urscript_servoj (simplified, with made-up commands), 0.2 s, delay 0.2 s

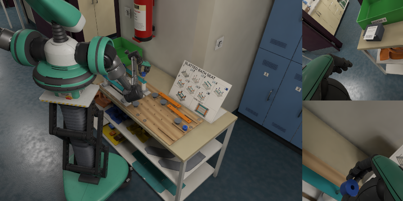R joints 5 26 -8 107 0 -83 51, 470 -320 195, 0 3 -100, 79 -61 -2, 26, tips 15 25 124, 24 66 126, 6 67 126, -10 43 56, -22 42 51. L joints 23 123 -50 138 56 -24 58, 328 378 331, 0 0 -100, -100 -1 0, 96, tips 15 12 123, 21 -106 124, 4 -106 125, -13 -107 122, -28 -104 102. Torso joints 420. Base. Camera -1022 -634 1220, 75 13 -65, 18 -98 2
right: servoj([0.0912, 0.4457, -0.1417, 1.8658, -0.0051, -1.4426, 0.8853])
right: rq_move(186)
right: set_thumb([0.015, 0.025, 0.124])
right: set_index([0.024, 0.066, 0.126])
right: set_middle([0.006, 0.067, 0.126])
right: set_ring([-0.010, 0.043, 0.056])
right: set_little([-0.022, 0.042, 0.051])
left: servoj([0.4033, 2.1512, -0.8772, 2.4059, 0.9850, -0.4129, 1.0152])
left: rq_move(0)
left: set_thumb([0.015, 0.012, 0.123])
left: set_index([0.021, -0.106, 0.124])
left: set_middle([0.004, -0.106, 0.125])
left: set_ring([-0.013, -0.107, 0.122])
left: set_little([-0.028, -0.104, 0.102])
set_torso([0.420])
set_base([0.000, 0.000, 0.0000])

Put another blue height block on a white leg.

right: servoj([0.0742, 0.4397, -0.1431, 1.8421, -0.0190, -1.3888, 0.8999])
right: rq_move(226)
right: set_thumb([0.016, 0.032, 0.123])
right: set_index([0.023, 0.061, 0.124])
right: set_middle([0.006, 0.064, 0.125])
right: set_ring([-0.010, 0.042, 0.058])
right: set_little([-0.021, 0.041, 0.053])
set_base([0.000, 0.000, -0.0002])
